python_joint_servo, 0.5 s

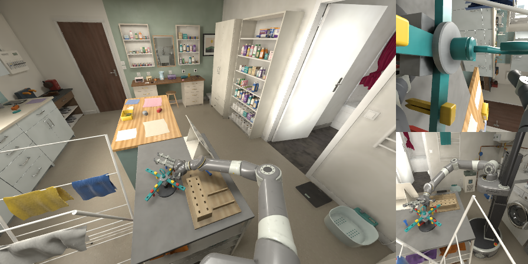R joints 20 91 69 89 -9 29 -97, 575 490 980, -10 94 -34, 12 35 93, 137, tips 0 -80 177, 30 125 157, 0 80 178, -30 125 157. Torso joints 853. Base. Camera 27 168 1738, 80 12 -58, 14 -99 0
arm.servo_j([0.348, 1.588, 1.197, 1.556, -0.156, 0.498, -1.687])
arm.gripper.move(0.137)
arm.move_thumb(0.000, -0.080, 0.177)
arm.move_index(0.030, 0.125, 0.157)
arm.move_middle(0.000, 0.080, 0.178)
arm.move_ring(-0.030, 0.125, 0.157)
torso.move(0.853)
base.move(0.000, 0.000, 0.000)

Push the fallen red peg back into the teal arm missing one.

arm.servo_j([0.353, 1.546, 1.170, 1.577, -0.151, 0.498, -1.653])
arm.gripper.move(0.143)
arm.move_thumb(0.000, -0.086, 0.175)
arm.move_middle(0.000, 0.081, 0.178)
